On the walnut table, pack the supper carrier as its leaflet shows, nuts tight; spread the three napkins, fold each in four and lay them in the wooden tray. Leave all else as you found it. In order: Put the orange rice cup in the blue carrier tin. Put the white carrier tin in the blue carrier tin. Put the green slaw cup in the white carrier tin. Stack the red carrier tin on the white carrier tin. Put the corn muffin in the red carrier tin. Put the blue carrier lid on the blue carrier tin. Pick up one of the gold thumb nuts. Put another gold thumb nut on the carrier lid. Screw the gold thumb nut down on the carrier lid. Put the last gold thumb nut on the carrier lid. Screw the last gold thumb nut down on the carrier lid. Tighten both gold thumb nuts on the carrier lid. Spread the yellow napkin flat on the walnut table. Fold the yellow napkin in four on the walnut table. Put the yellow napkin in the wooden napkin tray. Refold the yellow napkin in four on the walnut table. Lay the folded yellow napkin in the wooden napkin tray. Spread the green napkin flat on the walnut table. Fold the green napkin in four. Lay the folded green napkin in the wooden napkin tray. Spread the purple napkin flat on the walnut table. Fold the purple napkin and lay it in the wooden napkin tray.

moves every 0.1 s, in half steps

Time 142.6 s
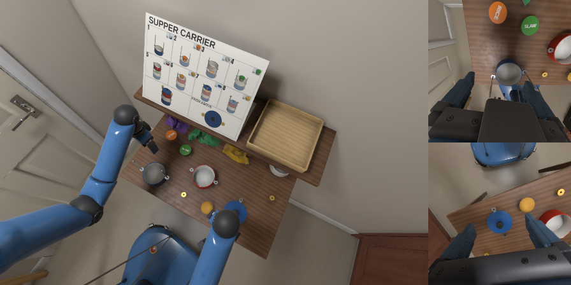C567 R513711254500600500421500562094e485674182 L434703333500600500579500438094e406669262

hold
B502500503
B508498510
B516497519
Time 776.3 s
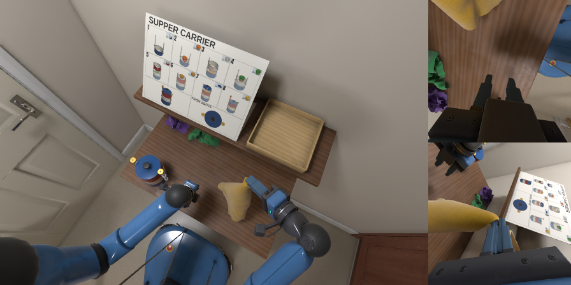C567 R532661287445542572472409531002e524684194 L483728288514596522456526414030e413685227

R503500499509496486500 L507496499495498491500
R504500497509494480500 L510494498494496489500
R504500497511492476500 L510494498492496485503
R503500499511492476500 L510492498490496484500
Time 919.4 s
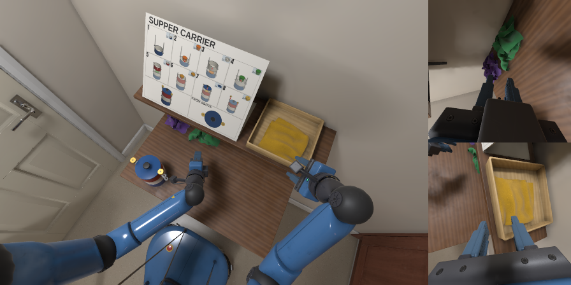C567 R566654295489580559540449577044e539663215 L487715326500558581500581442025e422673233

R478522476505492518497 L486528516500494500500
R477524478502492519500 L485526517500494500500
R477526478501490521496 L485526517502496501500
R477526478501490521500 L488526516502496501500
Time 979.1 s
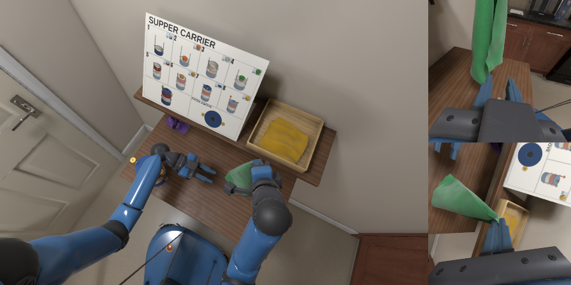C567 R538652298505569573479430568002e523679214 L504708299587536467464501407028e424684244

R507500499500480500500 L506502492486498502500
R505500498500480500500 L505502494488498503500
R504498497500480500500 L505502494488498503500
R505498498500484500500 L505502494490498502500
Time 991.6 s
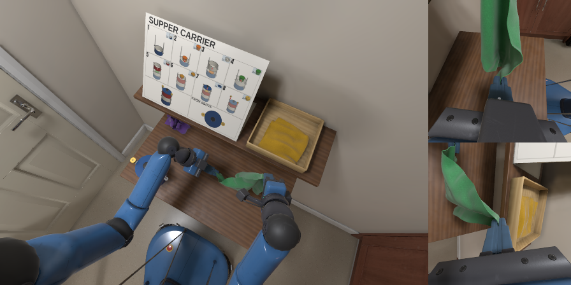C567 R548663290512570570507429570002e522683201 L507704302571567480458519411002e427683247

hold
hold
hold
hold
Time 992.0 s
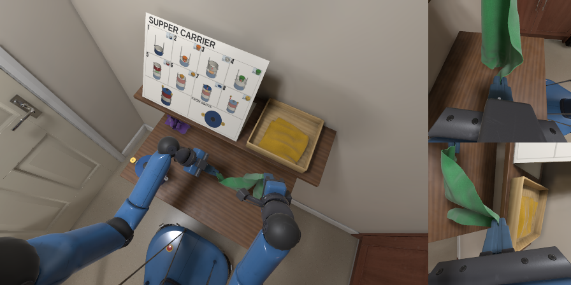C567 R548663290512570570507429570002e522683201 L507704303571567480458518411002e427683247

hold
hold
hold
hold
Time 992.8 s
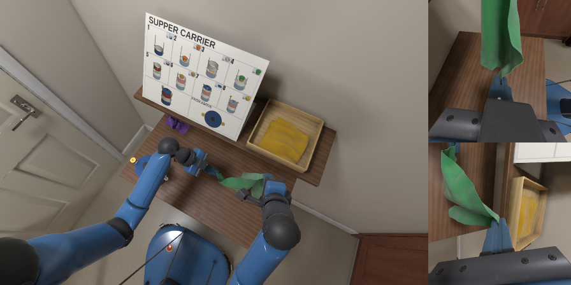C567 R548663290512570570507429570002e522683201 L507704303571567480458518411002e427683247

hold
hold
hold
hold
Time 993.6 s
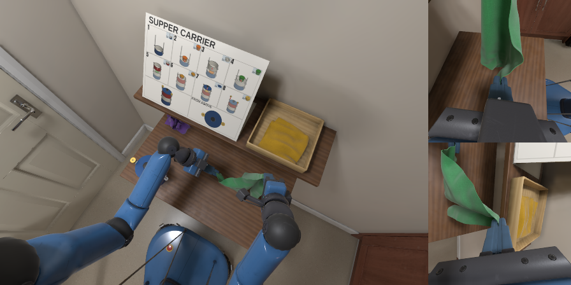C567 R548663290512570570507429570002e522683201 L507704303571567480458518411002e427683247

hold
hold
hold
hold
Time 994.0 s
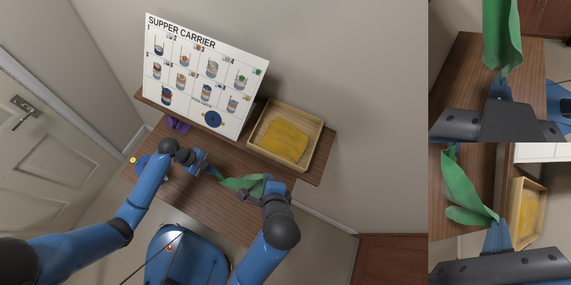C567 R548663290512570570507429570002e522683201 L507704303571567480458518411002e427683247

hold
hold
hold
hold
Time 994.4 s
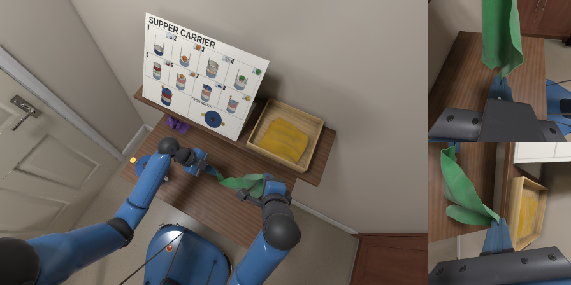C567 R548663290512570570507429570002e522683201 L507704303571567480458518411002e427683247

hold
hold
hold
hold
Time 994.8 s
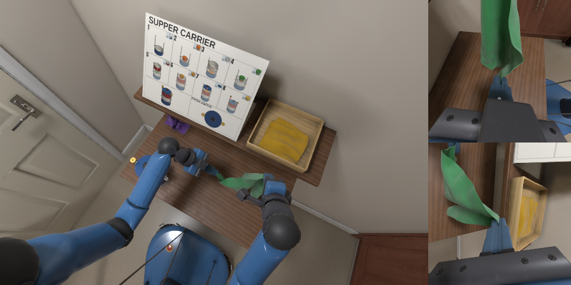C567 R548663290512570570507429570002e522683201 L507704303571567480458518411002e427683247

hold
hold
hold
hold
hold
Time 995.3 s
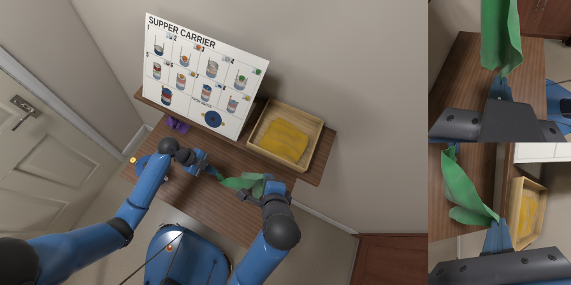C567 R548663290512570570507429570002e522683201 L507704303571567480458518411002e427683247

R504506495501506503500 L493490506512498503500
R508512493502510505500 L485482513523496508500
R509514491501512507500 L482478516527496508500
R509514491501512507500 L482476516527498508500
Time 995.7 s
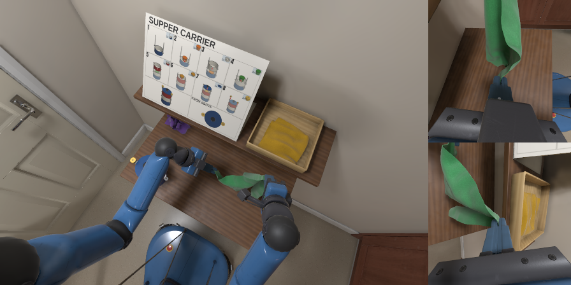C567 R549665289513570570514429569002e521683199 L505701305569572491459528413002e427684245

R508516493501510507500 L484478515527498508500
R509518495501510507500 L486480516525496507500
R511518496504508506500 L488480516523494507500
R510520498505506504500 L491480515524492505500
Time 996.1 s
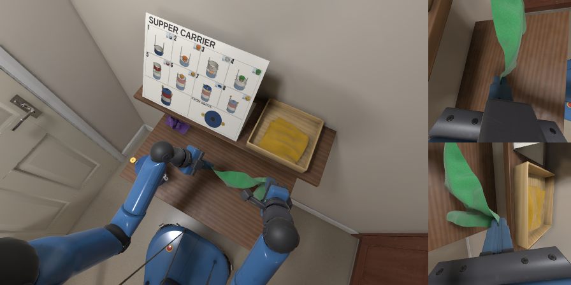C567 R551668288515570570522429567002e520684195 L502697308565576506459541418002e426684242

R507522499505504503500 L493482514525492503500
R508522502508502502500 L495484515523492502500
R508524502508502502500 L495482515522490504500
R510524502507502503500 L495482515522490504500
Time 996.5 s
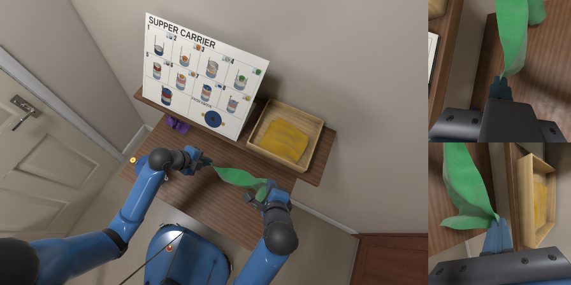C567 R553673288515567573525426563002e518685189 L500693312562575523463554425002e424685239

R510524502507500503500 L497484516523490502500
R509524504508500502500 L497484516523490502500
R509522504508502502500 L498482514522490501500
R507522503508502502500 L498482514522492501500
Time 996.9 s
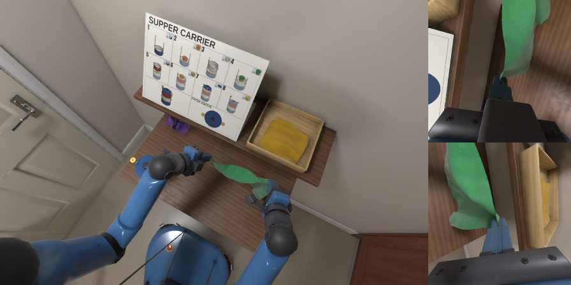C567 R555679289514563576527423558002e516685184 L499688315557570542467567433002e422685236

R509520504509500500500 L500486515522492501500
R510518507509500500500 L500488518522492499500
R510514511510500498500 L502492519521492499500
R511512514511500496500 L505496518520492496500
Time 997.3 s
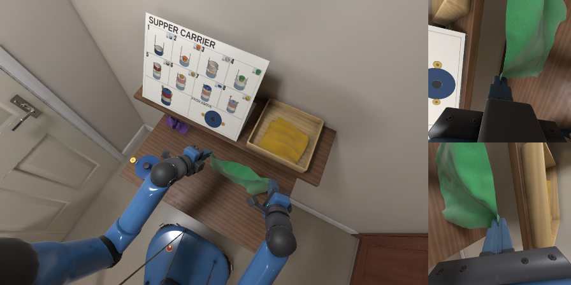C567 R557684291515558581527419553002e514685181 L499686319554563557471577443002e421685233

R511508514511500496500 L507500519520492496500
R509506513511498496500 L507500519518494495500
R507506512509498495500 L506500516515496496500
R507504510506500496500 L505500513512496497500
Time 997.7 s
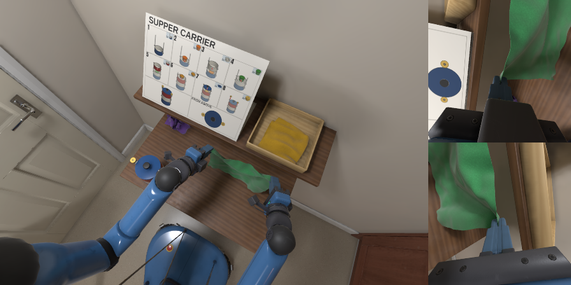C567 R559685294515551585524415547002e513685180 L501686323553553567476584452002e419685231

R506502507505500498500 L505500509
R503502504 L502500505504498500500
hold
hold
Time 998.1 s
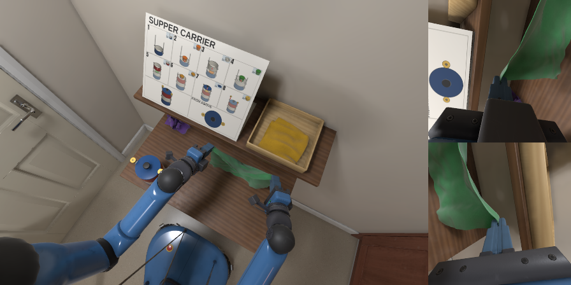C567 R560686295516549586523414545002e513685180 L502686325552550570477586455002e419685231

R500498500
hold
hold
hold
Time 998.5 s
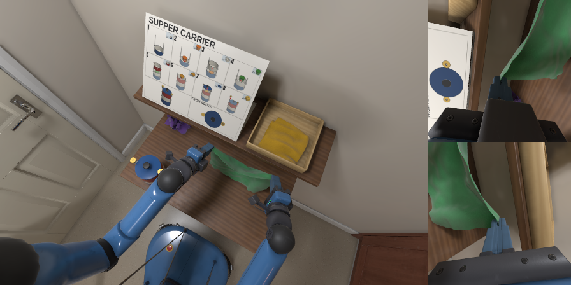C567 R560686295516549586523414545002e513685180 L501686325552550570477586455002e419685231

hold
hold
hold
hold
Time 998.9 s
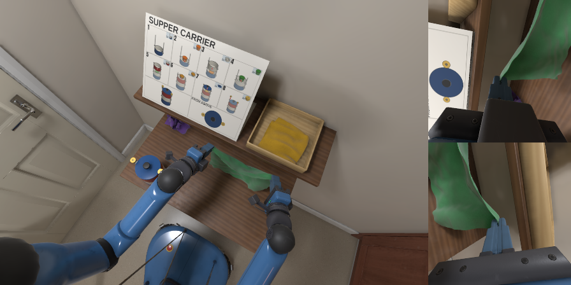C567 R560686295516549586523414545002e513685180 L502686325552550570477586455002e419685231

hold
hold
hold
hold
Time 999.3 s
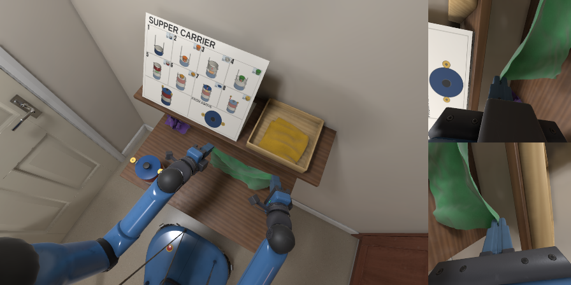C567 R560686295516549586523414545002e513685180 L502686325552550570477586455002e419685231

hold
hold
hold
hold
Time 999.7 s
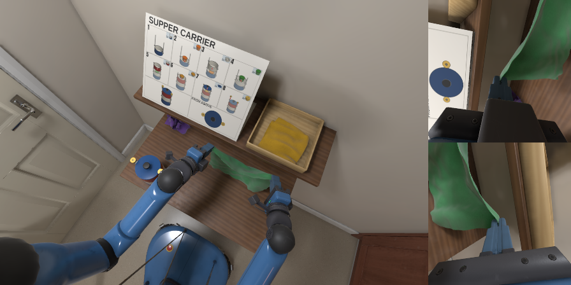C567 R560686295516549586523414545002e513685180 L502686325552550570477586455002e419685231

hold
hold
hold
hold
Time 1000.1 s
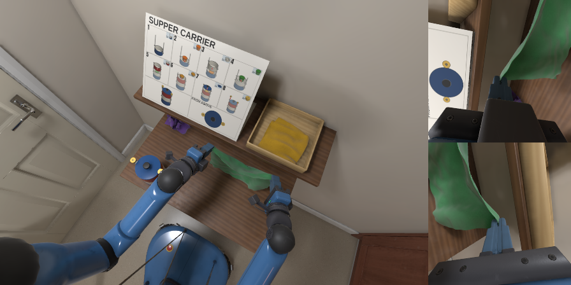C567 R560686295516549586523414545002e513685180 L502686325552550570477586455002e419685231

hold
hold
hold
hold
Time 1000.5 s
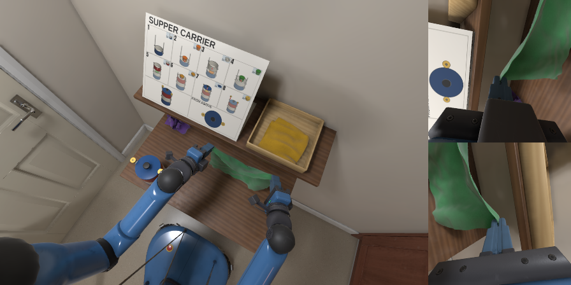C567 R560686295516549586523414545002e513685180 L502686325552550570477586455002e419685231

hold
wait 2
L500500500
R500500500 L500500500501500498500
R502500501503500499500 L501500503
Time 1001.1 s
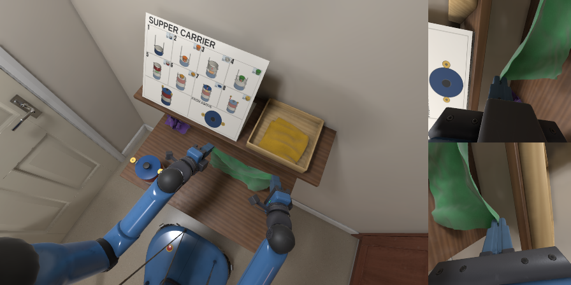C567 R560686295516549586523414545002e513685180 L502686325552549570477587456002e419685231

R503502504 L502502505503500499500
R504502506504500497500 L502502505504500497500
R504502506504500497500 L502502505504500497500
R504504506504500497500 L503502508504500497500
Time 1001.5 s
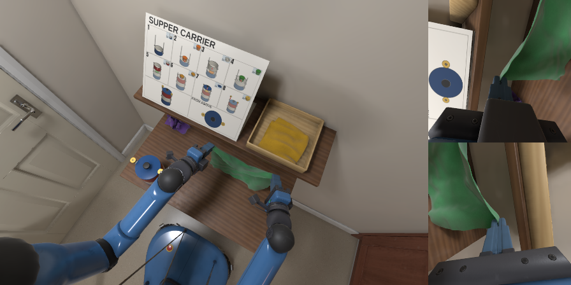C567 R561686296516546587522412543002e513685180 L502687326553547571479588457002e418685231

R503504504 L502504505503500499500
R502506501503500499500 L499506502
R498512495500500500500 L497512496
R494518489497500501500 L495516491499500502500
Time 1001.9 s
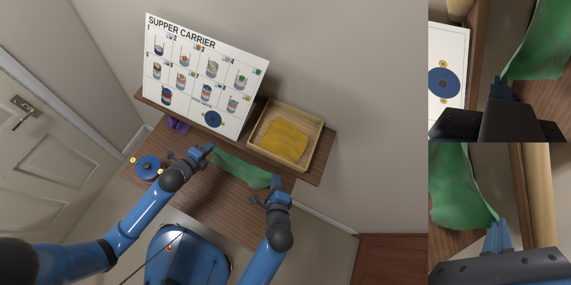C567 R561688296517545588521412542002e513685179 L502688327553546571479588458002e418685230

R493520488496500503500 L493520486497500501500
R492520485496500503500 L491522482495500502500
R490524480495500502500 L490526480494500504500
R488530474495502502500 L488530474494500504500
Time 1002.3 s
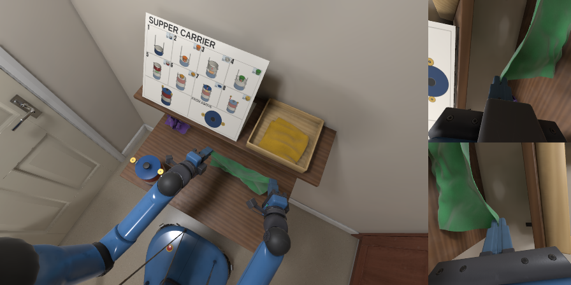C567 R560692293516548586522413544002e511685175 L501693324552549570477587456002e415685228

R485534471494502504500 L486534469494500504500
R482534467492502503500 L482534467496498505500
R481534465493502501500 L480534467494498504500
R481536465493502501500 L483536466494500504500
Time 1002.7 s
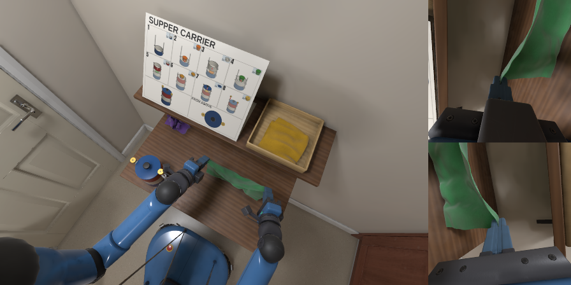C567 R556701286517553583525416549002e507684169 L497701316550554568475584451002e410685223

R483536466492502503500 L483536466494500504500
R482536467492502503500 L481536465494498504500
R481538465493502501500 L481538465494498504500
R479538464493502501500 L481538465493498506500
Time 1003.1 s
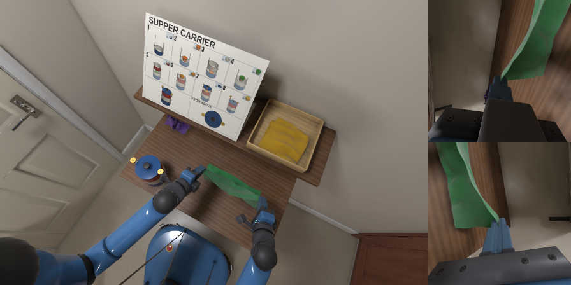C567 R552708279517558580527419552002e503682162 L493708309548558566473581448002e404683219

R481536465492502503500 L481536465493500506500
R483536466492502503500 L483536466494500504500
R483538466492502503500 L483538466494498504500
R481538465492504503500 L483538466494498504500
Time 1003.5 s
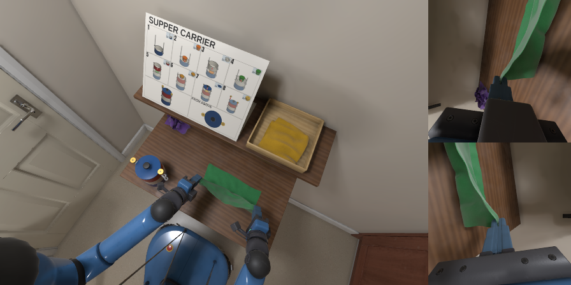C567 R548717270517563576529423557002e500680155 L489718300545563563471577443002e398682216

R481536465493504501500 L481536465494500504500
R482534467494502499500 L483534466494500504500
R482534467496502500500 L482536467
R484534468497502501500 L484536468498498504500
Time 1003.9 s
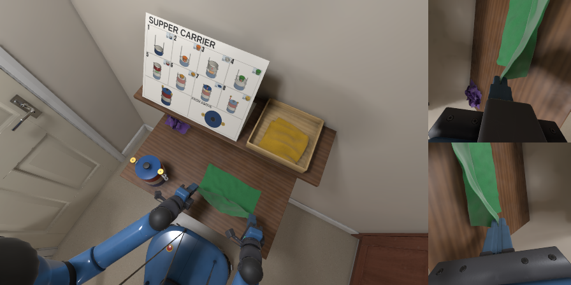C567 R544725263519566573531426560002e499678149 L485726293543567561469574440002e393680214

R484534468497502501500 L484534468
R483532470496502498500 L485532471
R485532471496502498500 L483532470497500501500
R485534471 L485532471496498503500
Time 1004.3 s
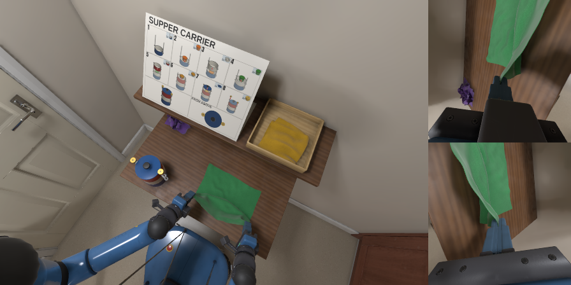C567 R540733256520568571531427561002e498675143 L481733286542568561469573439002e387678215

R485532471498502499500 L485534471
R484532468496502498500 L485532471499500502500
R484532468496502500500 L484532468499500502500
R484534468496502500500 L484534468498498504500
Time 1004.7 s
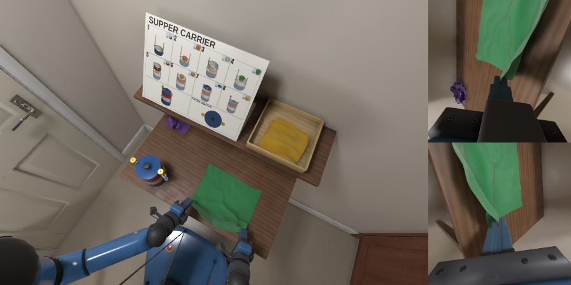C567 R537740249521569569532428562002e498673138 L478740280540569560468572439002e383677217

R483534470496502498500 L484534468
R485532471498504499500 L485532471497500501500
R488528474498502499500 L488530474497500501500
R489526477498502499500 L489526477499498502500
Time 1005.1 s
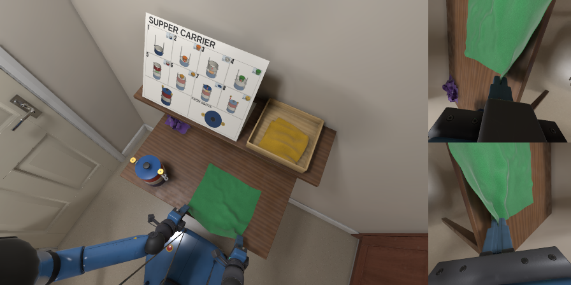C567 R534746243523570567533429563002e502671134 L475747274539570560468571437002e380676222

R491522482498502499500 L491522482
R493518488 L493518486
R494518489498502499500 L494516489499500502500
R494518489 L494518489
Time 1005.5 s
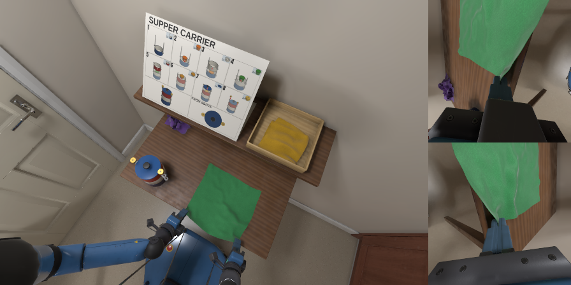C567 R532752240524571566533430563002e506670132 L473752270537571560467571437002e379676226

R494516489 L496516489
R494514489 L496514489
R496510494499502497500 L497510492500498500500
R497506496 L498506495
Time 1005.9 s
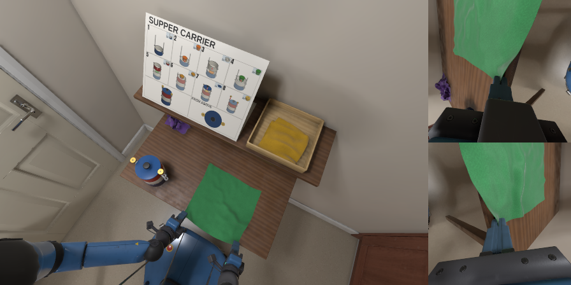C567 R531755237526571566533430563002e510670132 L472755268537571560468571437002e380677229

R499502497500500500500 L498504499
hold
R500500500
hold
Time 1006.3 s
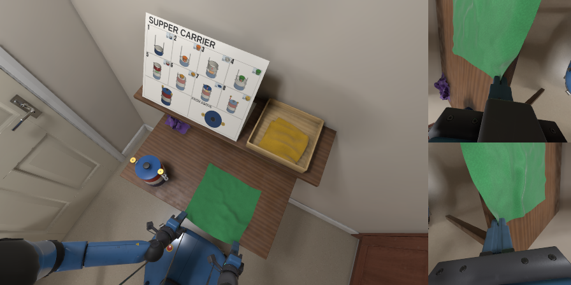C567 R531755237526571566533429563002e511670131 L472756268537571561468571437002e380677229

hold
hold
R500500500498502499510 L501500498499500502510
R498500499496502498506 L499500497499500502506
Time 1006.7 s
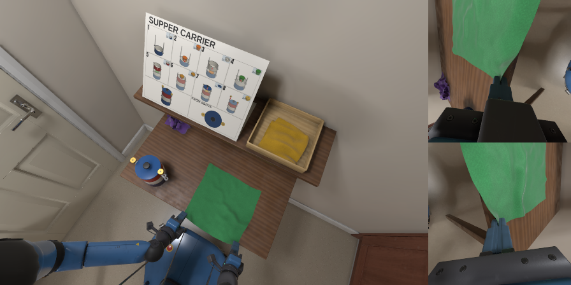C567 R531755237526571565533430563002e512670132 L472756267536571560467570437002e380677229

R498500499496502498508 L501498498499498502508
R500500500496504498500 L498500499498498504500
R500498500495506497508 L498500499498498504503
R501498498495506497500 L498500499498498504500
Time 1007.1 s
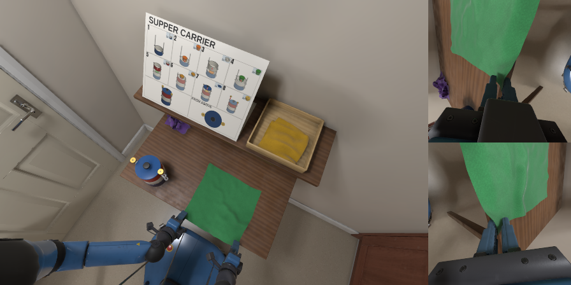C567 R531755237530573562534432565014e517671132 L471755267534572560467569435014e380677229

R501500498495504497500 L501500498497498505500
R499500497494502499500 L498498499496498505500
R500498496492502503503 L496498498494498504500
R502496492491502505500 L493498497491500505500
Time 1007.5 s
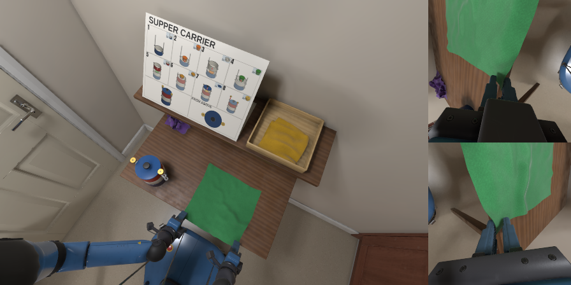C567 R531755236531576558535435567017e519671133 L471755267531575558466566433014e381677229

R502496492489500506500 L491496496489500506503
R501494489486500507500 L489494495488500507500
R501492487486500507500 L489492495486500507504
R502494486486500507500 L487492494485500508500
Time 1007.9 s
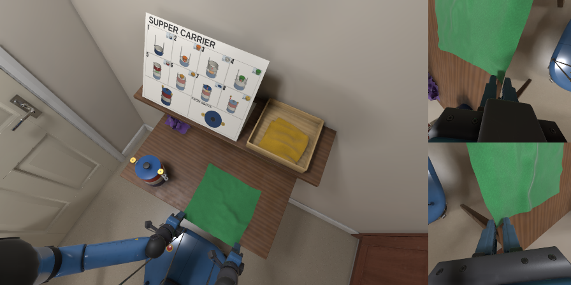C567 R531754233527583549538444574017e513671132 L468754266526583549462556426018e380676225

R502494486485500508503 L488494492485500508504
R501492487485500508500 L488492492485500508500
R500490487485500508505 L487490494485500508500
R501486489485500508500 L491486496485500508500
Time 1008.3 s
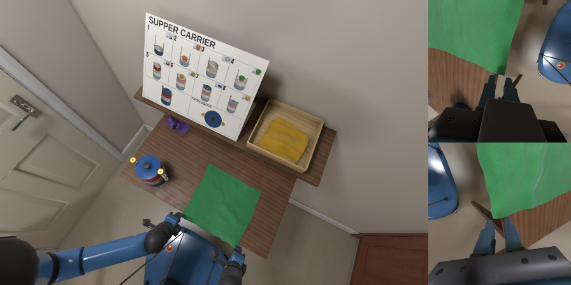C567 R531752231522589540541454579021e507671133 L466752264521589541459546421019e380676220

R503482495486500507504 L495482497486500507506
R503478499488500507500 L497478501486500507500
R504474502487500509503 L500474504486500507503
R503472504486500507500 L502470505487500505500
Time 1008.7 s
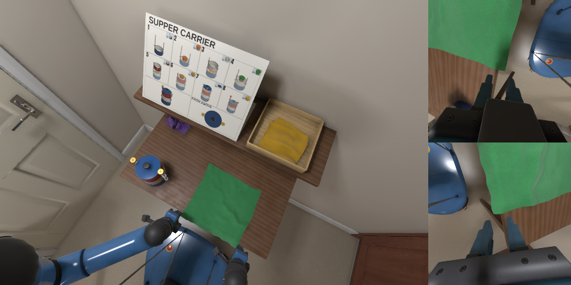C567 R532747230516594531543465583028e503673137 L465748264517594531457535417028e383677216

R502474505487500505500 L500472504489500506500
R501484503492500503500 L500482504
hold
L500500500500500500500
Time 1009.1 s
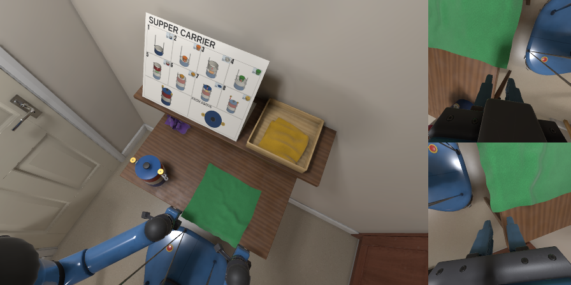C567 R532744231514596525544471585028e503674140 L465744265514596526456530415028e386678215

hold
L500496500
R498498504499500502500 L501482507498502499500
R496496509496500503504 L502466514497502496500
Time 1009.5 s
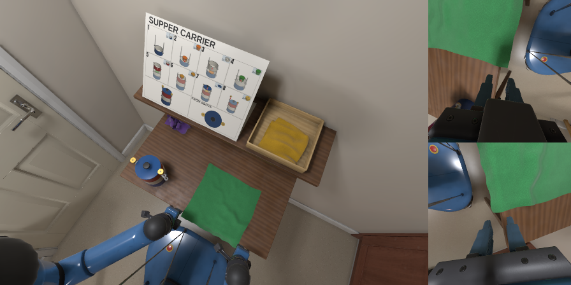C567 R532743231513596525544472585028e503675140 L466741266515596525456529415028e387678214

R492492518496500503500 L502456519500502491500
R488490525495500502508 L502452523504504486500
R486488531492500503500 L504448524507504486500
R483486536491500505504 L504448524507504486500
